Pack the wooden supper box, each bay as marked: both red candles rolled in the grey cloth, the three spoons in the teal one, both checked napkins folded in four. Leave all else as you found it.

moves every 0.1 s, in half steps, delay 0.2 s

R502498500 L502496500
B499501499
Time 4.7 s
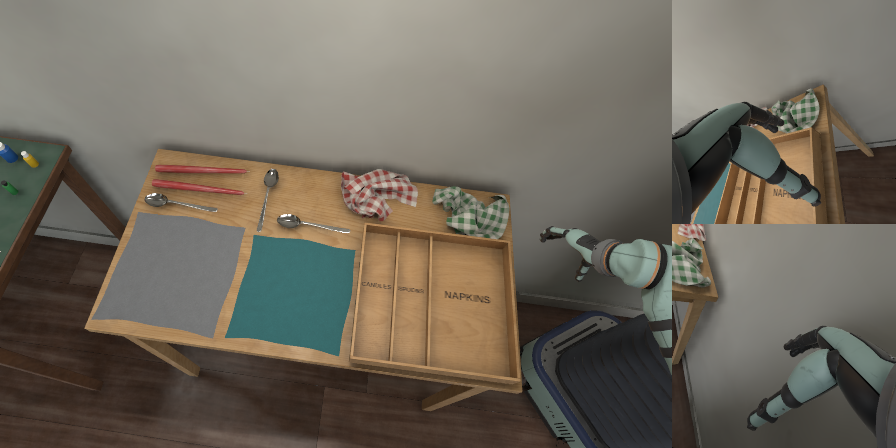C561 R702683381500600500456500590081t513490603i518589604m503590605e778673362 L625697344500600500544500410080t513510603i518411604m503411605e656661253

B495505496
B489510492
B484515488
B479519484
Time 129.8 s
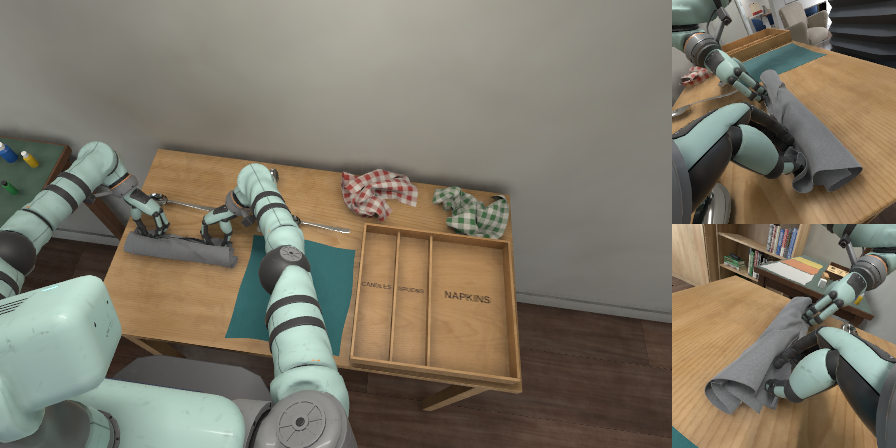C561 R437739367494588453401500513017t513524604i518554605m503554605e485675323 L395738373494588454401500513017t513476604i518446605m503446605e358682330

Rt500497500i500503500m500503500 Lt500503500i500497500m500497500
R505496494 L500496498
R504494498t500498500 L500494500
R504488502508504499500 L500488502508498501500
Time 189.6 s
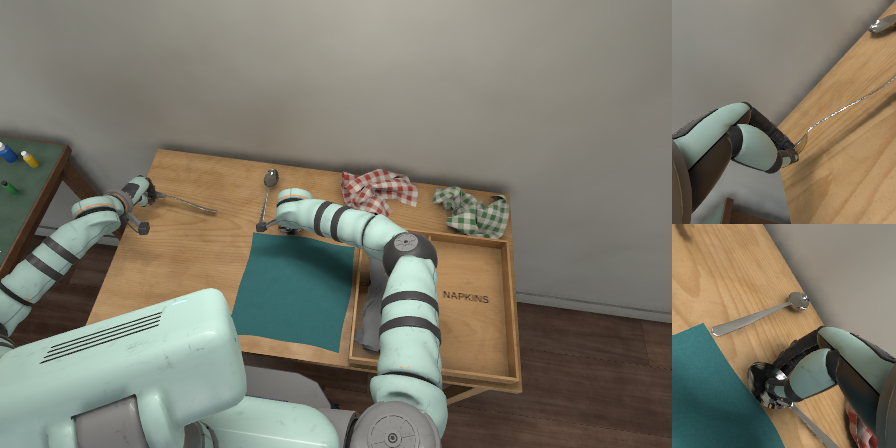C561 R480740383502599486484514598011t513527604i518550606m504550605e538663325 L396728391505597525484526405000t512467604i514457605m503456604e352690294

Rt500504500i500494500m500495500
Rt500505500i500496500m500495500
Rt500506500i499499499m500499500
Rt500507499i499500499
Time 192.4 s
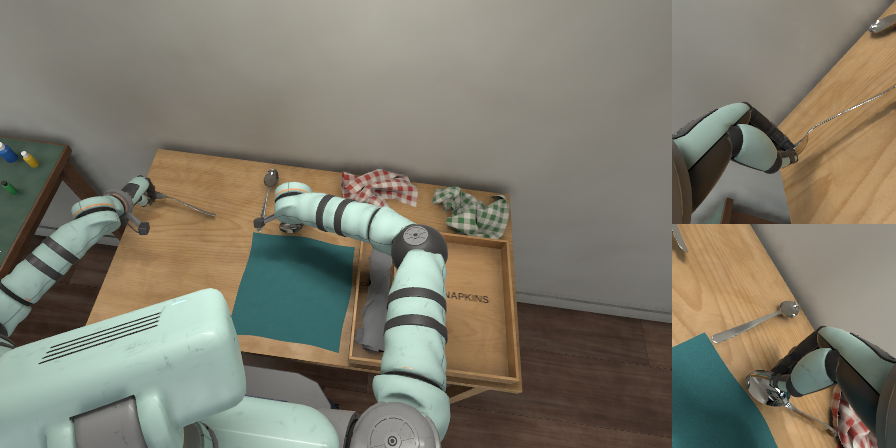C561 R480731382502599486485514598000t511532604i514541605m503542604e541657326 L396728391505597525484526405000t511467604i514458604m503456605e352690294

R499474492499510492500 L503488492
R497470492499508494500 L503488492
R499470492501508494500 L503488492
R499472492501510492500 L505486492
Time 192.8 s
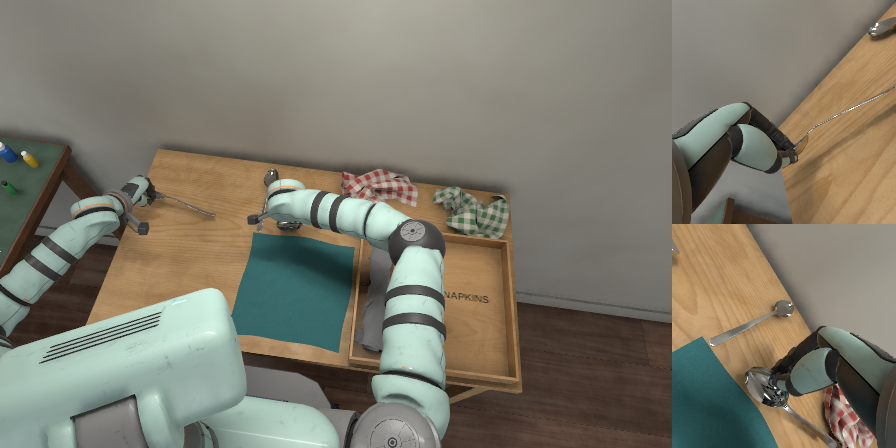C561 R479727381506599486492515599000t512532605i518540605m504542604e539653327 L396726390505597526484526405000t511467604i514458604m503456605e352689293

R499478490499510492500 L505486490
R497484488499510494500 L503488488
R496490482502516496500 L505488484500496498500
R494494473502522496500 L506488478500492496500
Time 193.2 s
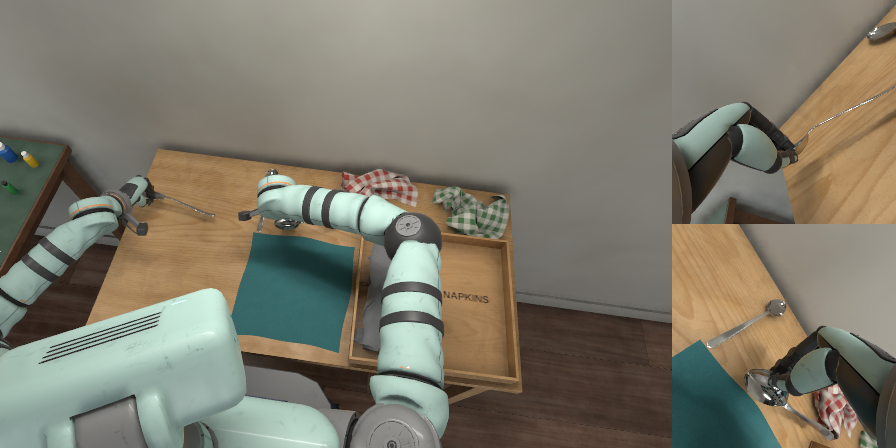C561 R479722379510598485500515599000t512532605i518540605m504542604e536649328 L397724389505597525484526405000t511467604i514458604m503456605e351688293

R491496465502524496500 L509490471498492496500
R488498455502526498500 L509492467498492496500
R487498449502526498500 L509492463501492494500
R485498446502526496500 L512492459499492494500
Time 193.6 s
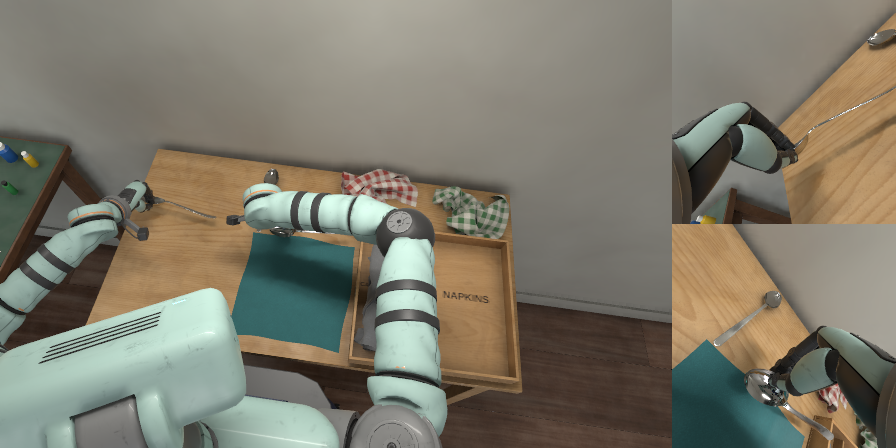C561 R476722372509598485519513597000t512532605i518540605m504542604e533647328 L398723383506597525491526404000t511467604i514458604m503456605e351690289

R487500449504526496500 L510492457499492494500
R488500453502526498500 L510492459498492496500
R491500461502526498500 L509494465498492496500
R493500469502524498500 L509496471498494496500
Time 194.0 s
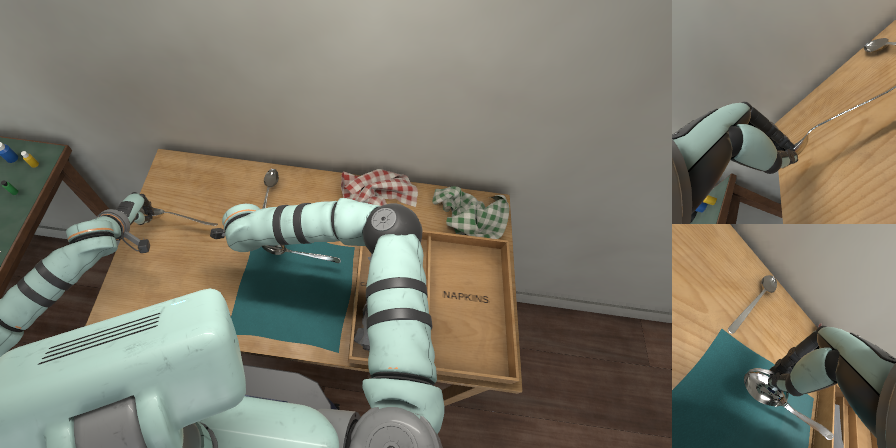C561 R473723361508599486538510592000t512532605i518540605m504542604e527645329 L400721374509596525498525403000t511467604i514458604m503456605e350693282

R494506477500514500500 L506496474500496496500
R496514482 L504496476e495498488
R499522486500500502500 L504496478
R501526488 L504496482
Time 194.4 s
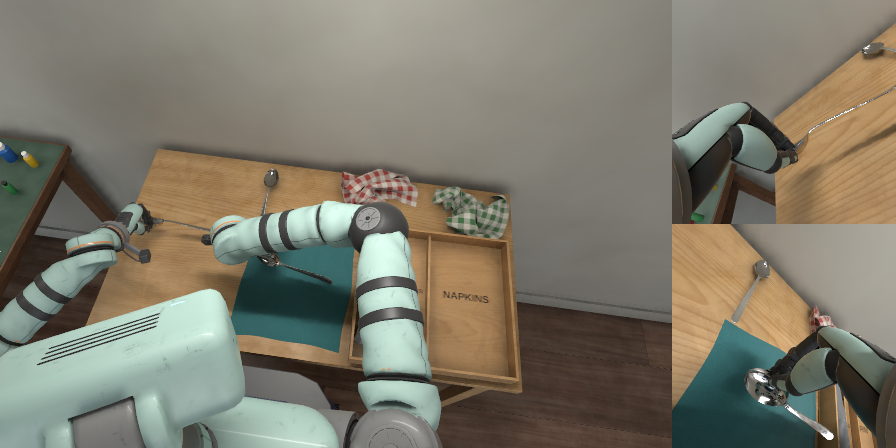C561 R471724356506599486548509587000t512532605i518540605m504542604e523644329 L401721369511596525502525403000t511467604i514458604m503456605e350694278

R501524490502500504500 L503496486
R501520494 L503496488
R500510496 L503498492
hold
